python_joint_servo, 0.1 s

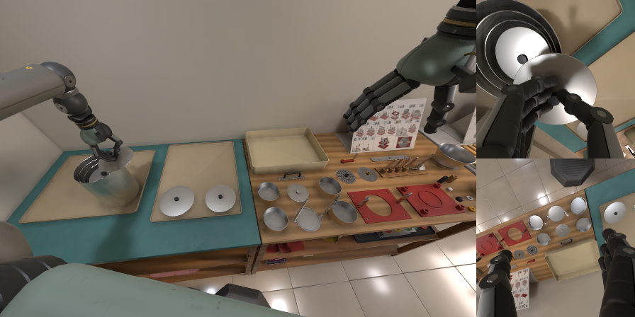R joints 158 29 -134 101 -82 54 52, 471 -236 549, 0 0 -100, 0 100 0, 126, tips 0 -75 145, 23 74 147, 0 74 147, -23 74 147. L joints 114 65 -126 66 -81 15 -121, 512 609 250, 1 -1 -100, 87 -49 1, 6, tips 0 11 143, 23 -5 143, 0 -13 146, -23 -10 145. Torso joints 888. Base. Camera 133 17 753, 66 12 -74, 18 -98 0
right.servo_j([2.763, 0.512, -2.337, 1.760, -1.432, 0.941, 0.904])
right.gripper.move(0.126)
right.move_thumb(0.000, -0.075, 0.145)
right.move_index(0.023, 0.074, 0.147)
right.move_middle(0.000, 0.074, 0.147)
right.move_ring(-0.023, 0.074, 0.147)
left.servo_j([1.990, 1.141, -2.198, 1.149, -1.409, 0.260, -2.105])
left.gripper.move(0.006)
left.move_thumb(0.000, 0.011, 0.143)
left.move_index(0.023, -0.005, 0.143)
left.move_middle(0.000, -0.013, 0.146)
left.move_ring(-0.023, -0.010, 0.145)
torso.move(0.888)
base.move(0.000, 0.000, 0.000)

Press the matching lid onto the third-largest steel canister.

right.servo_j([2.763, 0.513, -2.339, 1.759, -1.432, 0.940, 0.903])
left.servo_j([2.006, 1.186, -2.218, 1.082, -1.425, 0.260, -2.211])
left.gripper.move(0.000)
left.move_thumb(0.000, 0.002, 0.139)
left.move_index(0.023, -0.005, 0.144)
left.move_middle(0.000, -0.003, 0.142)
left.move_ring(-0.023, -0.004, 0.143)
